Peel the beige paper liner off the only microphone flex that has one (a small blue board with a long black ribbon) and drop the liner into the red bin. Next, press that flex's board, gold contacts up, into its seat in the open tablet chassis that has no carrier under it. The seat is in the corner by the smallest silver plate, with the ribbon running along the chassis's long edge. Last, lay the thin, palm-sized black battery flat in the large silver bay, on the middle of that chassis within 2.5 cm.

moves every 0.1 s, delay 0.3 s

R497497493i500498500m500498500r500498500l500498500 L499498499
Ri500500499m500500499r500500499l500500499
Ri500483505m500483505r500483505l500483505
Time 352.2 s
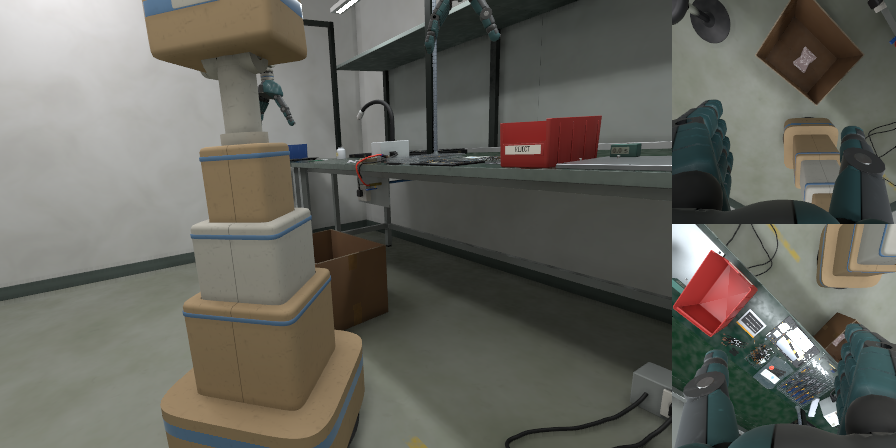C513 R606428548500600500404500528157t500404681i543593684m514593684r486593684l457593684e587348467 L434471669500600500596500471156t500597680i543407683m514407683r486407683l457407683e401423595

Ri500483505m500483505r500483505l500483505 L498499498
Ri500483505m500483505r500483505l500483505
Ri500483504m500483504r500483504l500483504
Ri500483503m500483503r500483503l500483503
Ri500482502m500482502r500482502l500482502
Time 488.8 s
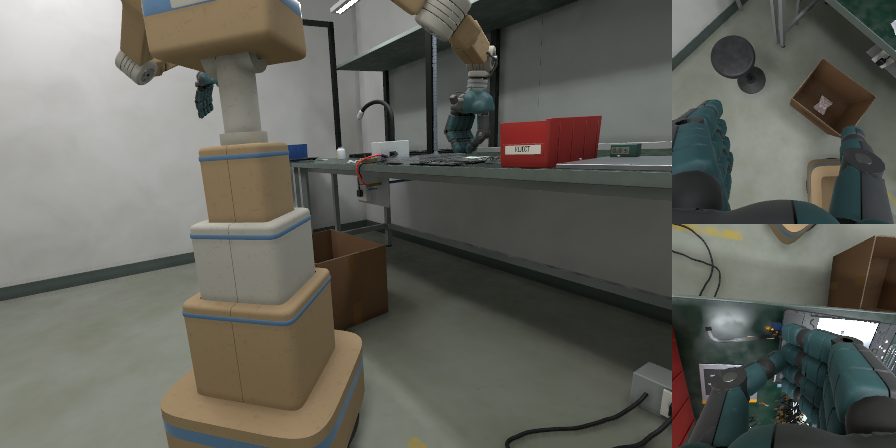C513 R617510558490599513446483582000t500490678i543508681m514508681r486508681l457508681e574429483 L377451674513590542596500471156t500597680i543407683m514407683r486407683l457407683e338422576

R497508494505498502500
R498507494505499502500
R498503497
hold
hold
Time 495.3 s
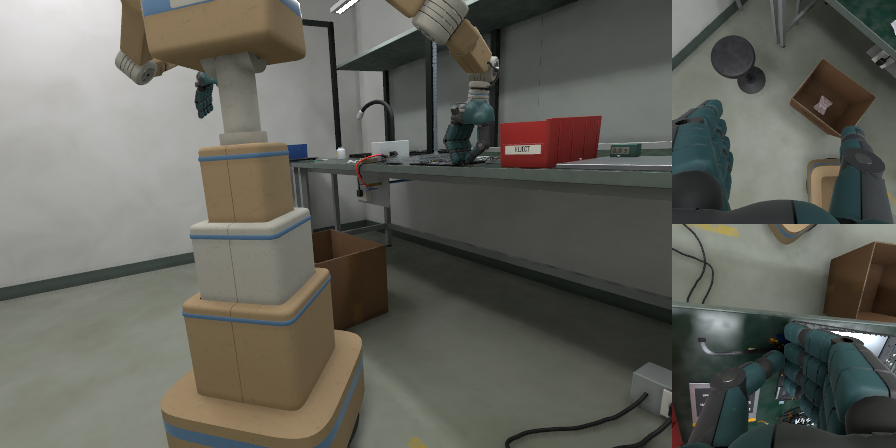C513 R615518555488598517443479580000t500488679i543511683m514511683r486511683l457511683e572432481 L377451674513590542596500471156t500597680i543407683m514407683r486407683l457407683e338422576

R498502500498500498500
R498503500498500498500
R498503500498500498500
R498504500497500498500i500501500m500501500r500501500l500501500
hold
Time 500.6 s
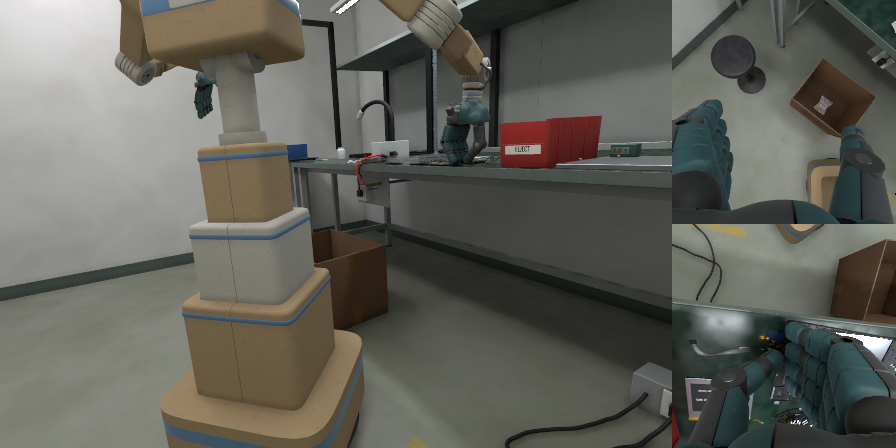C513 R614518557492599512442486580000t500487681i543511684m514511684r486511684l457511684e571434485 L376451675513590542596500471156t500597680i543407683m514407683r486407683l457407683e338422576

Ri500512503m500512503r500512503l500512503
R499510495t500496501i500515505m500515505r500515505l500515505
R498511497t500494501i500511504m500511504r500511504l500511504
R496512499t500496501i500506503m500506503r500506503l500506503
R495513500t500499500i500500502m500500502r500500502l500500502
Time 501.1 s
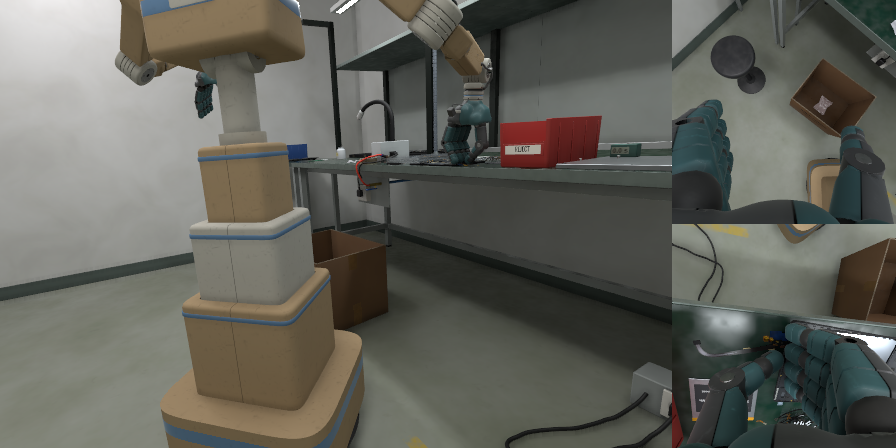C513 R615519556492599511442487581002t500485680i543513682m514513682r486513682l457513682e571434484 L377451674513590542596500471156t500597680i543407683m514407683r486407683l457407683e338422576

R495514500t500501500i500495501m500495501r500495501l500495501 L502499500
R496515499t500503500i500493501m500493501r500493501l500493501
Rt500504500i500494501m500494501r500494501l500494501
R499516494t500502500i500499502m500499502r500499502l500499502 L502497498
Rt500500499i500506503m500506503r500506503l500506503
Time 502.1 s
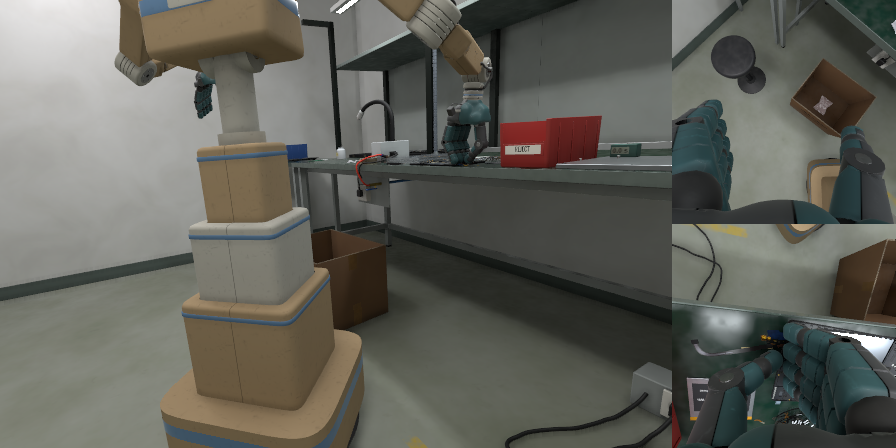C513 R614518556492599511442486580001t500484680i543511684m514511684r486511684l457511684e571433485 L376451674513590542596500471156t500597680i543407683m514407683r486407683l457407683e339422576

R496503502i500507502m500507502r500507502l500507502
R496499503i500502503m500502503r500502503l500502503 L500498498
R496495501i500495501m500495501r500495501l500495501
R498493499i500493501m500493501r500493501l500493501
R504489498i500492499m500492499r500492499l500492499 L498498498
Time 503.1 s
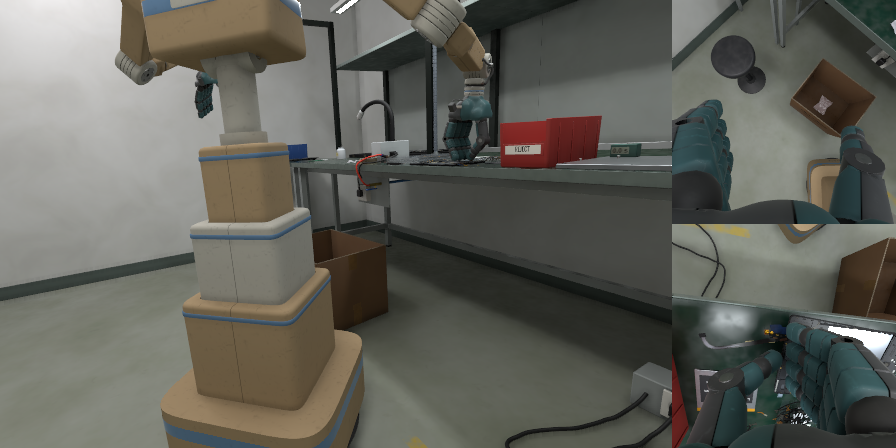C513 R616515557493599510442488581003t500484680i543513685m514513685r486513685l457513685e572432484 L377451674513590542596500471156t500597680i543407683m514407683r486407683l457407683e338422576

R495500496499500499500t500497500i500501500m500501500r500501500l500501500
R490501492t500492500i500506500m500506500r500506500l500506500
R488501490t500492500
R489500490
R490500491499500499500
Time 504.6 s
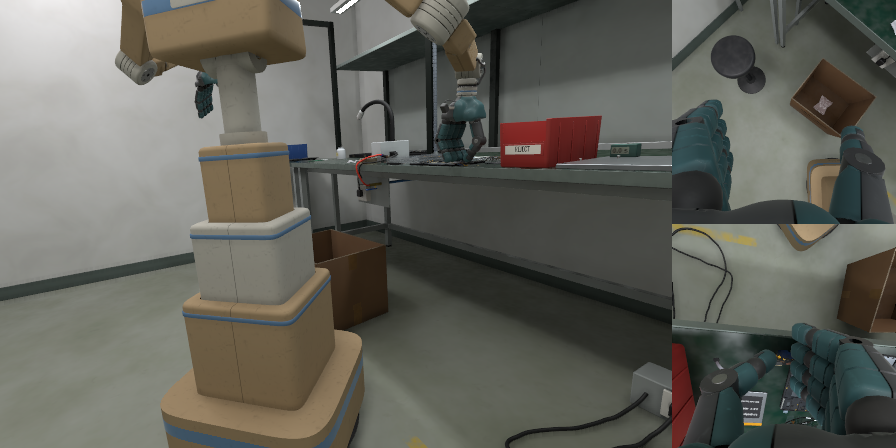C513 R608516548495600507442491581019t500476681i543521684m514521684r486521684l457521684e570433474 L377451674513590542596500471156t500597680i543407683m514407683r486407683l457407683e338422576

R499502500
R499502500
R499502500
hold
R500500499
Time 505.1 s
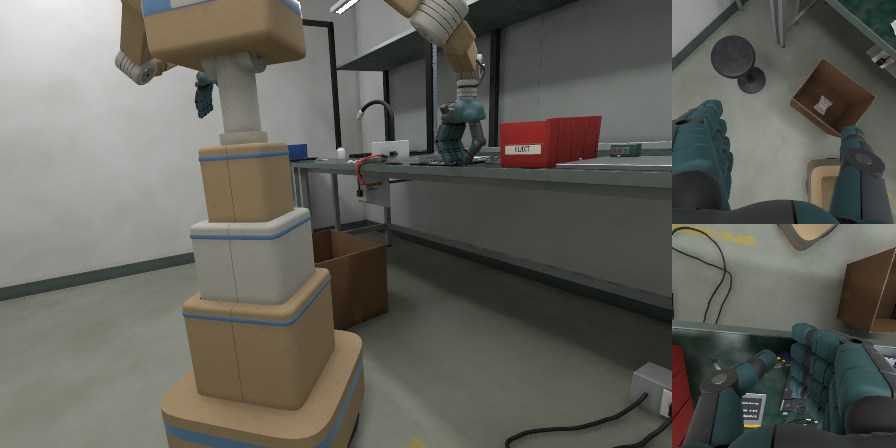C513 R608517549495600507442491581019t500476681i543521684m514521684r486521684l457521684e570434474 L377451674513590542596500471156t500597680i543407683m514407683r486407683l457407683e338422576

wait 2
Rm500501500r500501500l500501500
Rt500503500i500496500m500497500r500497500l500496500
Rt500505500i500494500m500494500r500494500l500494500
Rt500505500
Rt500505500i500494500m500494500r500494500l500494500
R499499498t500505500i500494500m500494500r500494500l500494500
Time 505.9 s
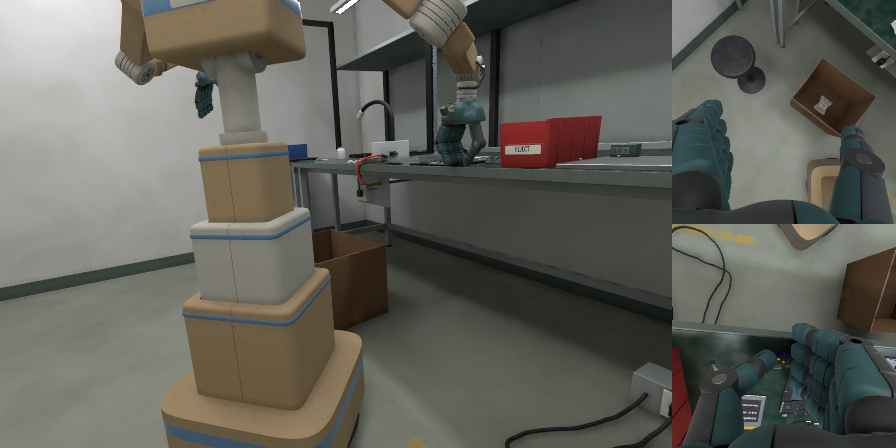C513 R608518549495600508442491581019t500476681i543520684m514520684r486520684l457520684e569434474 L377451674513590542596500471156t500597680i543407683m514407683r486407683l457407683e338422576

Rt500505500i500494500m500494500r500494500l500494500
Rt500505500i500494500m500494500r500494500l500494500
Rt500505500
Rt500505500r500499500
Rt500501499i500499499m500499499r500499499l500499499
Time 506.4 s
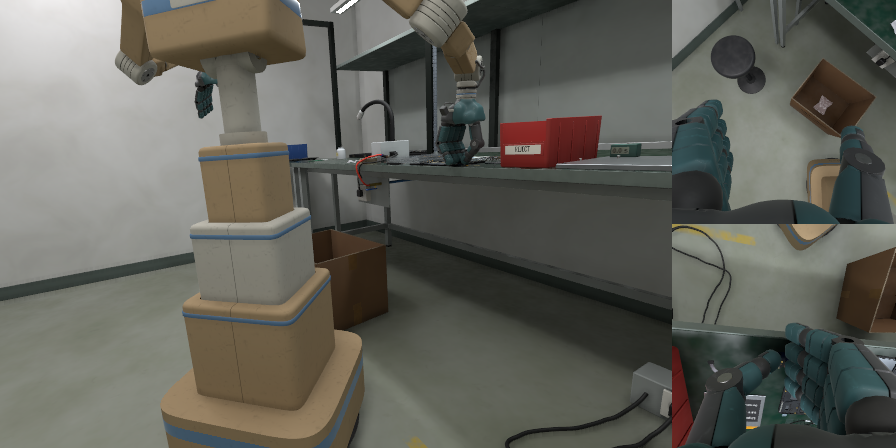C513 R608518549495600508442491581003t500483681i543511684m514511684r486511684l457511684e569434474 L377451674513590542596500471156t500597680i543407683m514407683r486407683l457407683e338422576

Rt500501499i500498499m500498499r500498499l500498499
R500500499t500501499
hold
hold
hold
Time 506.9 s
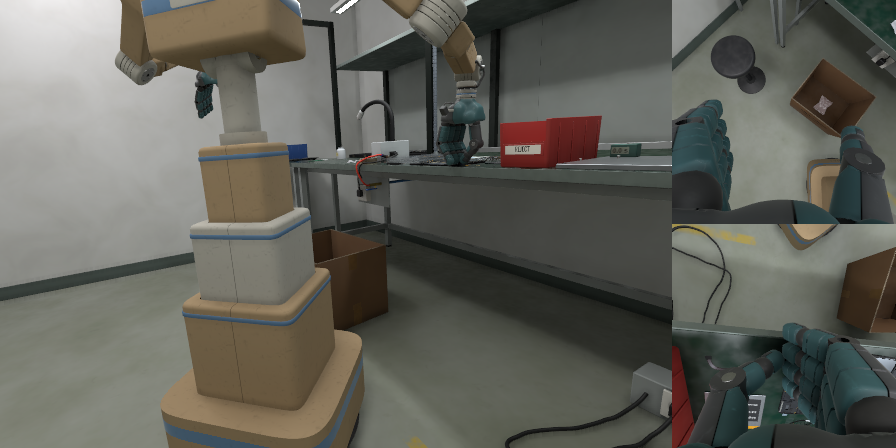C513 R608518549495600508442491581000t500486680i543508684m514508684r486508684l457508684e569434474 L377451674513590542596500471156t500597680i543407683m514407683r486407683l457407683e338422576

R500499498502500502500
R501498497505500503500
R501498496506500504500
R501498497505501504500
R501499500503502502500
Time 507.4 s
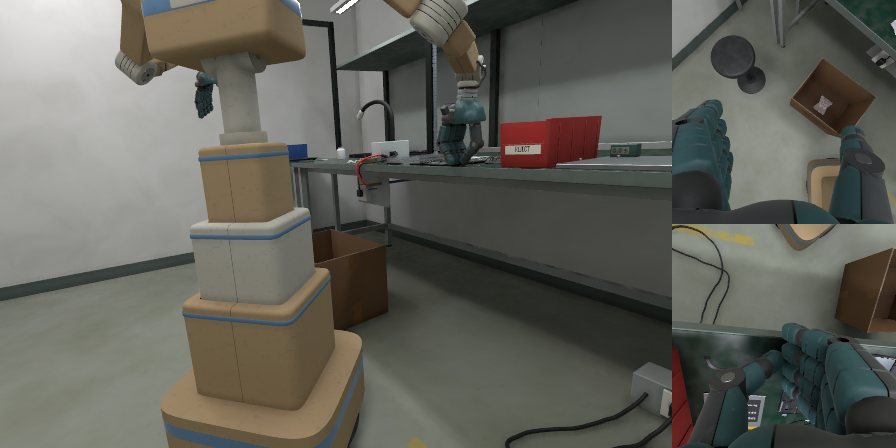C513 R608518549493599510442488581000t500487680i543508684m514508684r486508684l457508684e570434474 L377451674513590542596500471156t500597680i543407683m514407683r486407683l457407683e338422576

R501499503501504501500
R503499506501507500500
R505499509501508500500
R505498509500510500500t500501500
R505497509500510500500
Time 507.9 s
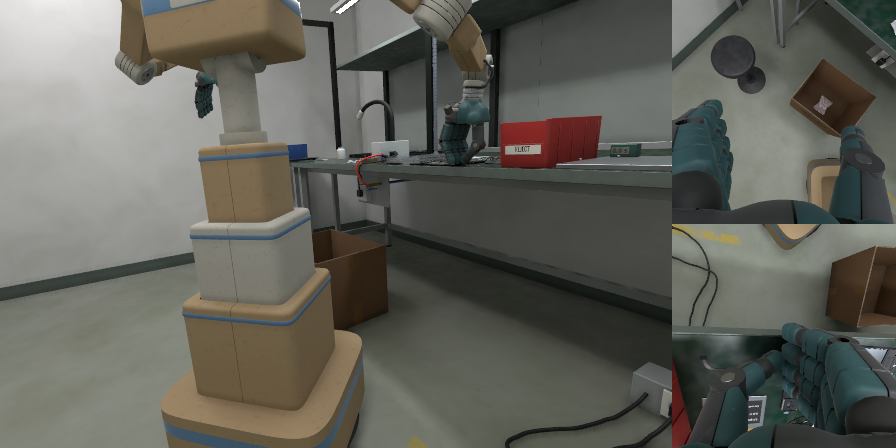C513 R609518549489598516447481582000t500487680i543508684m514508684r486508684l457508684e571432472 L377451674513590542596500471156t500597680i543407683m514407683r486407683l457407683e338422576

R503498505500506499500
hold
hold
R499498499500500500500
R499498499501500501500
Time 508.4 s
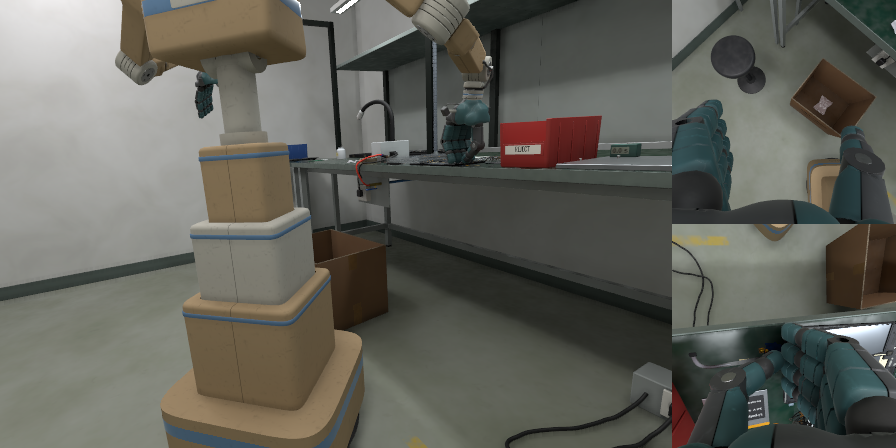C513 R612518554492598518459481589000t500487680i543507683m514507683r486507683l457507683e571433475 L377451674513590542596500471156t500597680i543407683m514407683r486407683l457407683e338422576

R498498499504501502500
R498497499507501503500
R498497498509501503500
R498497498509501503500
R498498499506501502500
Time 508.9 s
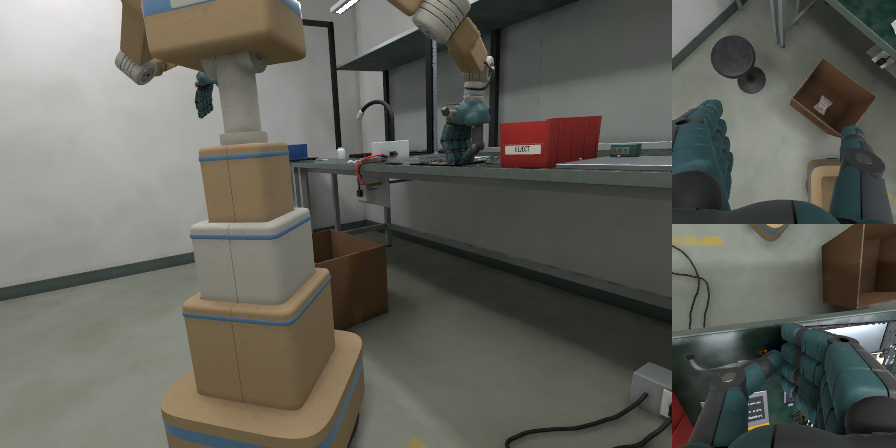C513 R611518554490597521461476589000t500487680i543507683m514507683r486507683l457507683e571432474 L377451674513590542596500471156t500597680i543407683m514407683r486407683l457407683e338422576

hold
R499498499
hold
hold
R499500499
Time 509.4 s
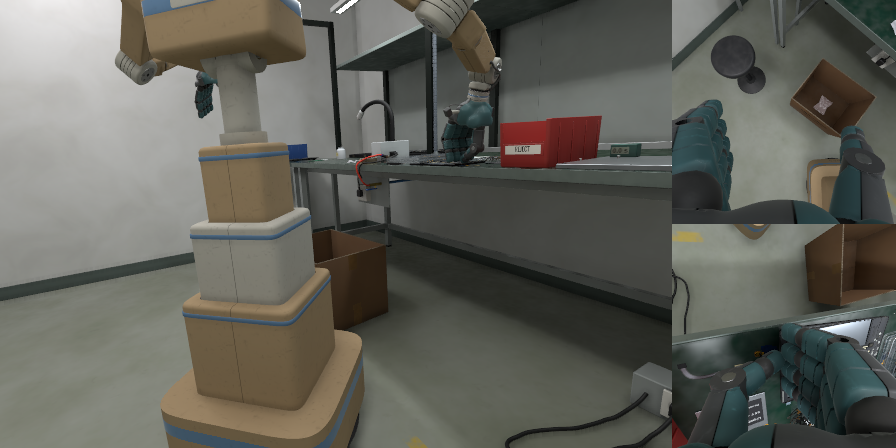C513 R611517554487594531463466586000t500487680i543507683m514507683r486507683l457507683e572431470 L377451674513590542596500471156t500597680i543407683m514407683r486407683l457407683e338422576

R499501499
R499502499
R499502499
R499498499
hold
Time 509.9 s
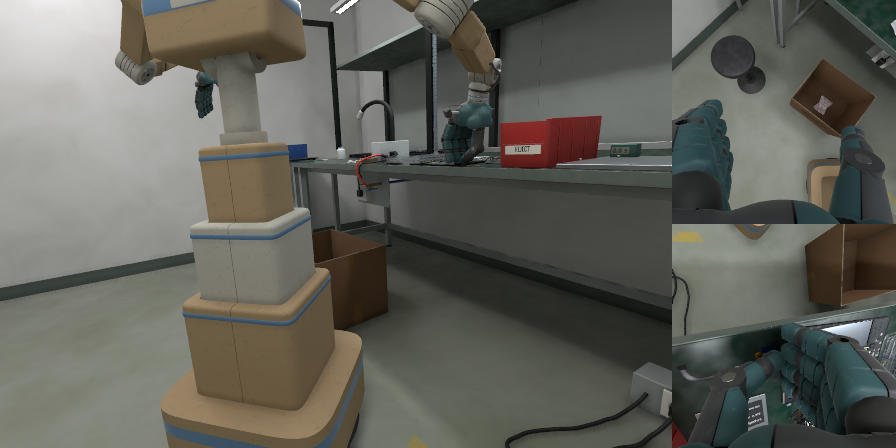C513 R611518554487594531463466586000t500487680i543507683m514507683r486507683l457507683e571431470 L377451674513590542596500471156t500597680i543407683m514407683r486407683l457407683e338422576

hold
hold
hold
hold
hold
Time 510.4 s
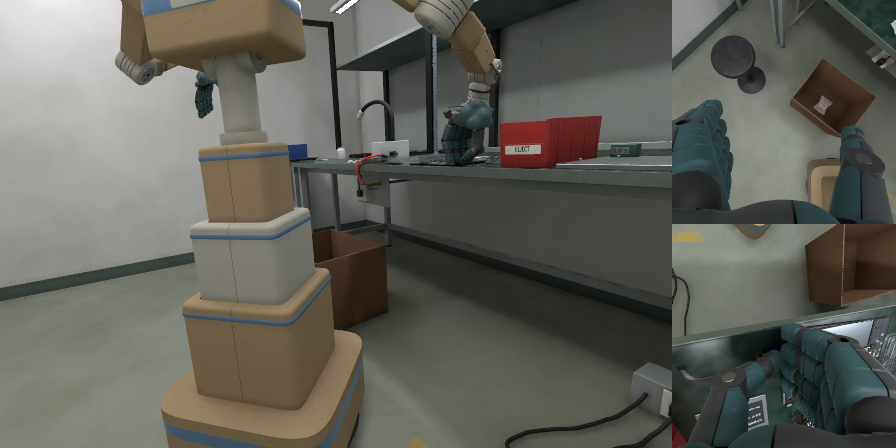C513 R611518554487594531463466586000t500488680i543507683m514507683r486507683l457507683e571431470 L377451674513590542596500471156t500597680i543407683m514407683r486407683l457407683e338422576

R499499500
hold
hold
R499499499
hold
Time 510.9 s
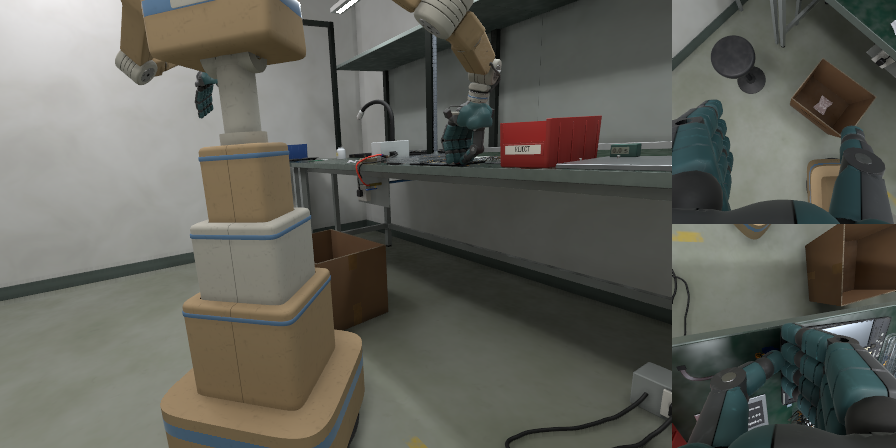C513 R611518554487594531463466586000t500488680i543507683m514507683r486507683l457507683e571431470 L377451674513590542596500471156t500597680i543407683m514407683r486407683l457407683e338422576

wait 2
R500499498
R502499496
R504499494
R504499494
R504499494
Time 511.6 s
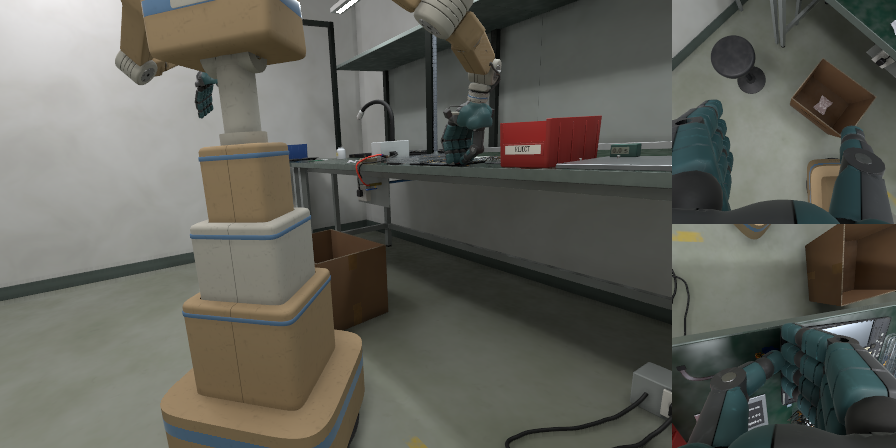C513 R611518554487594531463466586000t500488679i543507683m514507683r486507683l457507683e571431470 L377451674513590542596500471156t500597680i543407683m514407683r486407683l457407683e338422576

R505499494
R505499494
R504499494
R502499496
hold
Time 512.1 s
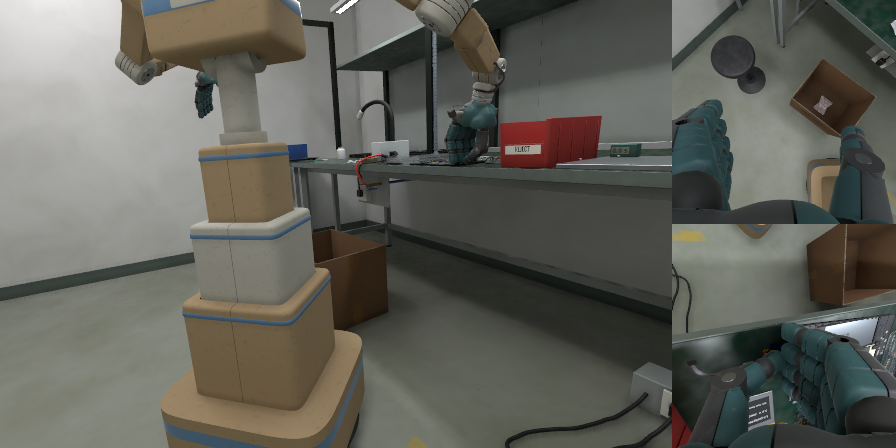C513 R614518551487594531463466586000t500488679i543507683m514507683r486507683l457507683e572430469 L377451674513590542596500471156t500597680i543407683m514407683r486407683l457407683e338422576

hold
R499496499
R498493499
R493493496
R487496491
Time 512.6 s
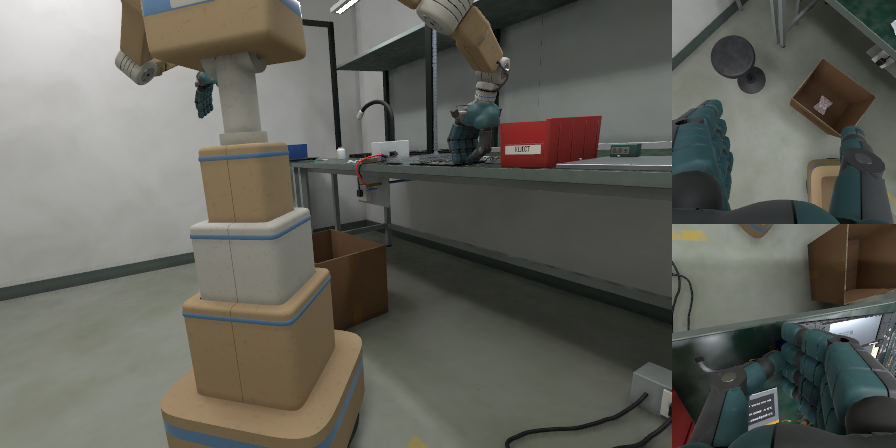C513 R615518550487594531463466586000t500488679i543507683m514507683r486507683l457507683e572429469 L377451674513590542596500471156t500597680i543407683m514407683r486407683l457407683e338422576

R484498490
R485498491
R490500495
R496502498
R499502500
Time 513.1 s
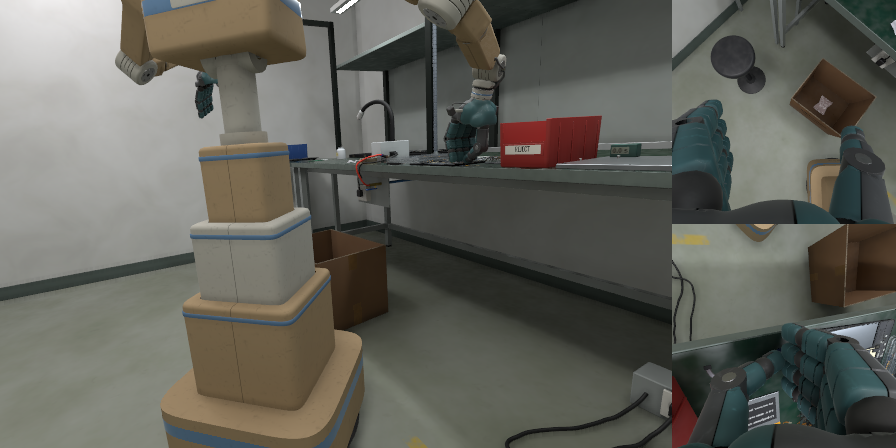C513 R611517546487594531463466586000t500488680i543507683m514507683r486507683l457507683e572428463 L377451674513590542596500471156t500597680i543407683m514407683r486407683l457407683e338422576

R500501500
R502499499
R505498499
R508498500
R510498500
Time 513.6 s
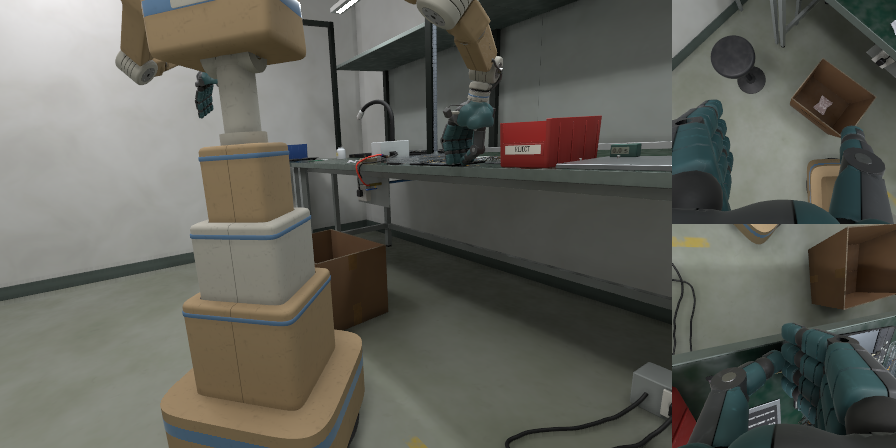C513 R608518545487594531463466586000t500488680i543507683m514507683r486507683l457507683e571429461 L377451674513590542596500471156t500597680i543407683m514407683r486407683l457407683e338422576

R510498500
R510498500
R510498499500500500500
R509498499
R505498500
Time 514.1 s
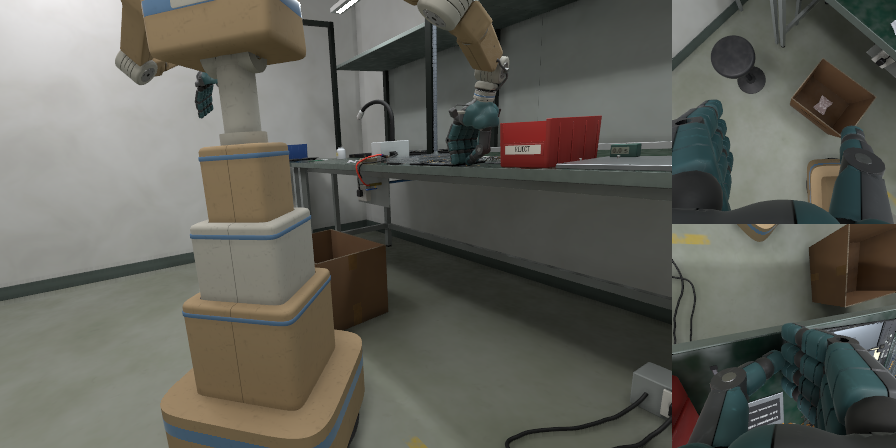C513 R613518546486594531463466586000t500488680i543507683m514507683r486507683l457507683e572428464 L377451674513590542596500471156t500597680i543407683m514407683r486407683l457407683e338422576

hold
hold
R499498499
hold
R499495499t500497500i500503500m500503500r500503500l500503500
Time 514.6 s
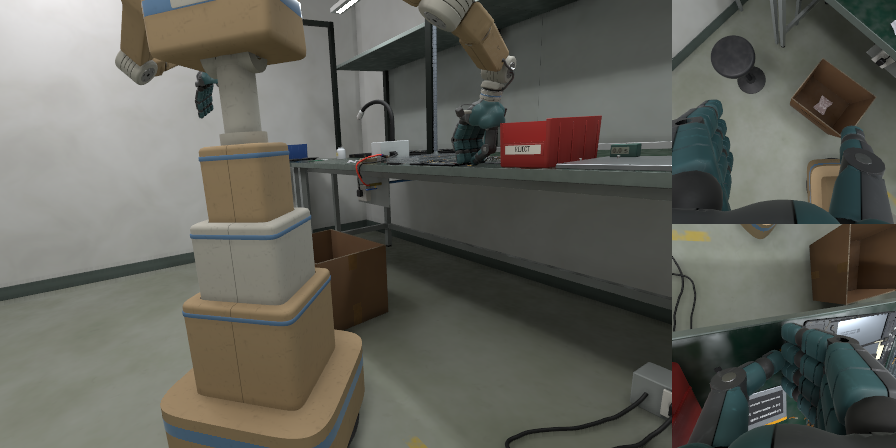C513 R617518546486594531463466586000t500488680i543507683m514507683r486507683l457507683e573428468 L377451674513590542596500471156t500597680i543407683m514407683r486407683l457407683e338422576

R498493500499499500500t500492501i500509500m500509500r500509500l500509500
R495493502494498497500t500489501i500513500m500513500r500513500l500513500
R493495504489497494500t500490501i500511500m500511500r500511500l500511500
R491497506486496494500t500493500
R491497505485496494500
R491497505485496493500
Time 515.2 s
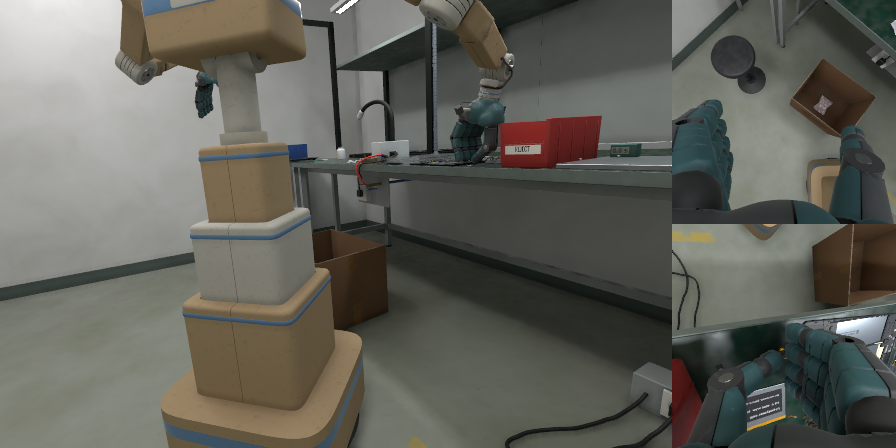C513 R617517546488595527461470587006t500483680i543515683m514515683r486515683l457515683e573428468 L377451674513590542596500471156t500597680i543407683m514407683r486407683l457407683e338422576

R492498504487497493500
R495498503492498496500
hold
R499498499
hold
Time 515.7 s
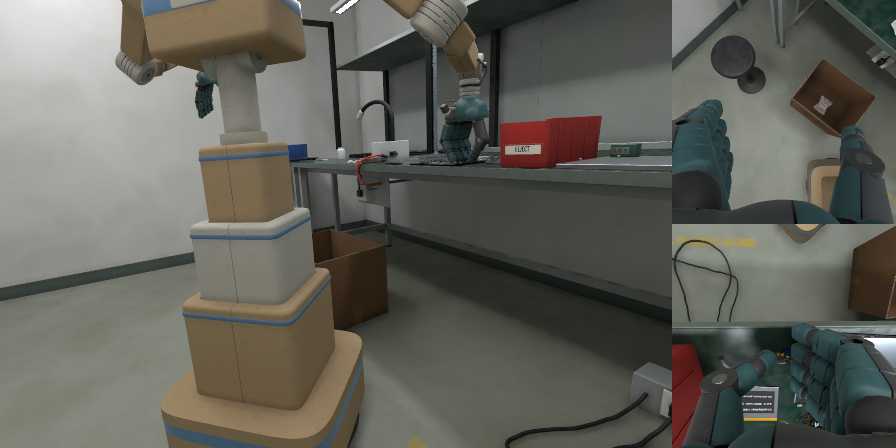C513 R613517549500600501453499588019t500476680i543521684m514521684r486521684l457521684e570434478 L377451674513590542596500471156t500597680i543407683m514407683r486407683l457407683e338422576

R499498499500501500500
R498498496499507500500
R496497494499514500500
R496497492499517501500
R496497491499518501500
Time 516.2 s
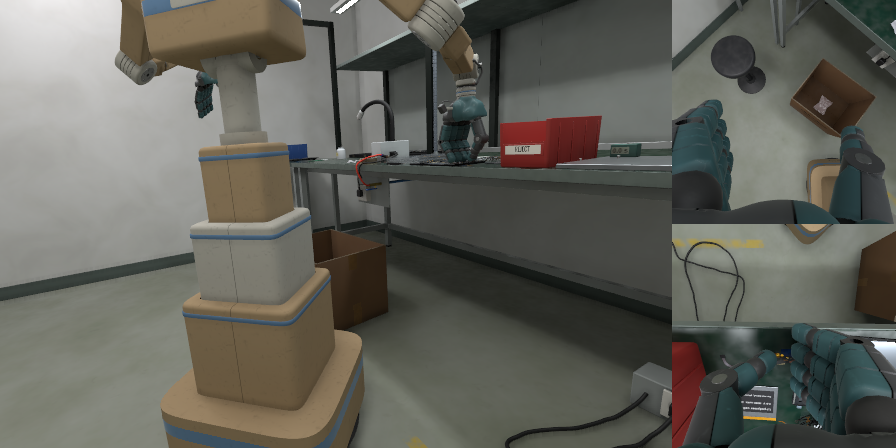C513 R612516549501600499453502588020t500476680i543521684m514521684r486521684l457521684e569435479 L377451674513590542596500471156t500597680i543407683m514407683r486407683l457407683e338422576

R497497491499518500500
R497497492499517500500
R497497493499517501500
R497497492498517501500
R497497491498517500500
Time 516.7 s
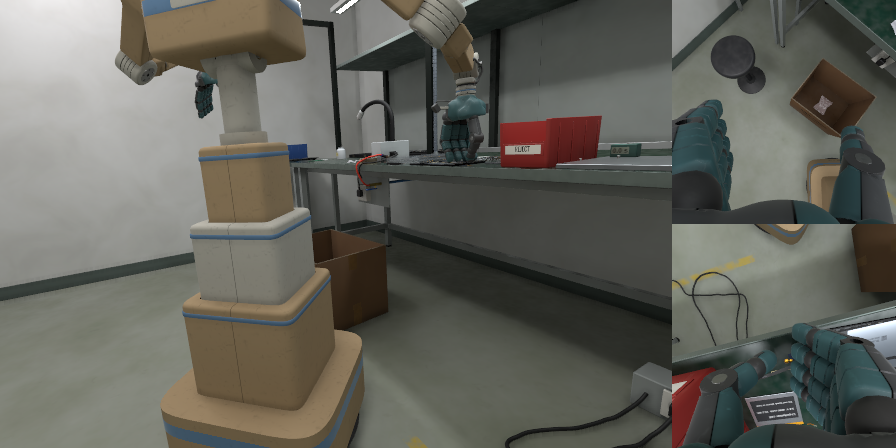C513 R611516545500600496482504598020t500476680i543521684m514521684r486521684l457521684e570434476 L377451674513590542596500471156t500597680i543407683m514407683r486407683l457407683e338422576

R497498492499517500500
R499499492499517501500
R501499492498517501500
R503500492498517501500
R504501492499517501500
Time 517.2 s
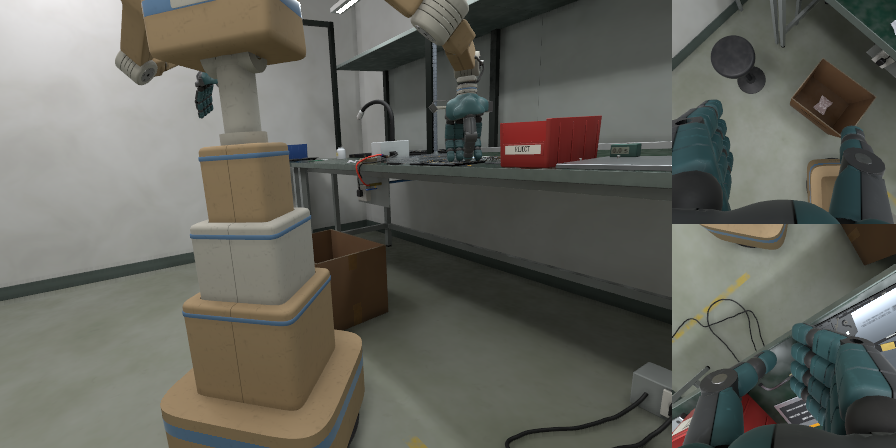C513 R609515541498600494515506599020t500476680i543521684m514521684r486521684l457521684e570433474 L377451674513590542596500471156t500597680i543407683m514407683r486407683l457407683e338422576

R505501492499517501500
R505501491499517501500
R504501491499517501500
R504501491498515501500
R502500495499509501500
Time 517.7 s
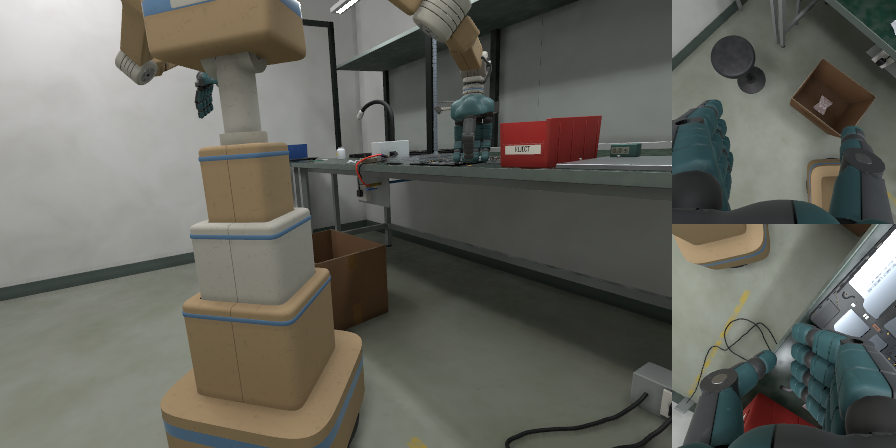C513 R612516537493599493547510588020t500476680i543521684m514521684r486521684l457521684e571432474 L377451674513590542596500471156t500597680i543407683m514407683r486407683l457407683e338422576

R500498499500503500500
hold
hold
hold
R499500499
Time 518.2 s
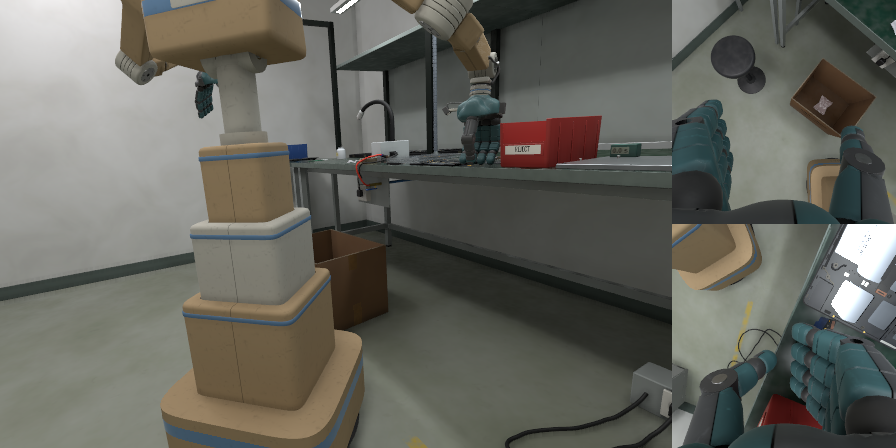C513 R614517534490599493564512576020t500476680i543521684m514521684r486521684l457521684e572431474 L377451674513590542596500471156t500597680i543407683m514407683r486407683l457407683e338422576

R499501499
R499502499
R499501499
R499498499
hold
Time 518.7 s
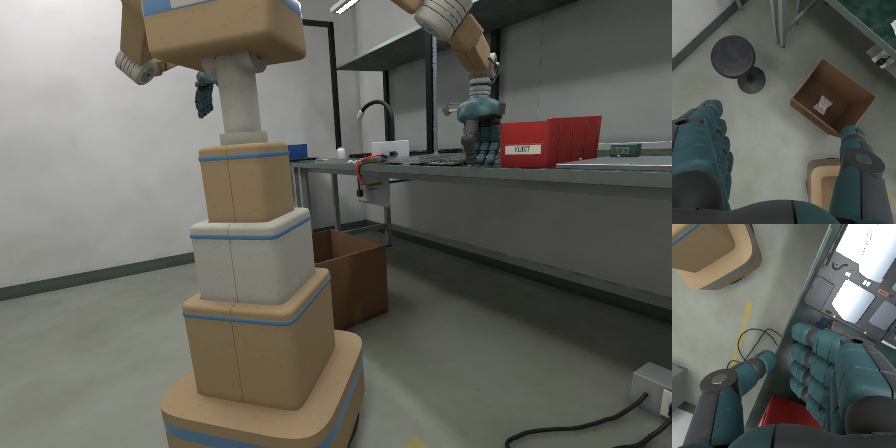C513 R614518534490599493564512576020t500476680i543521684m514521684r486521684l457521684e572431474 L377451674513590542596500471156t500597680i543407683m514407683r486407683l457407683e338422576

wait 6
R500499497
R501499495
R502499492
R503499492
R503499492l500501500
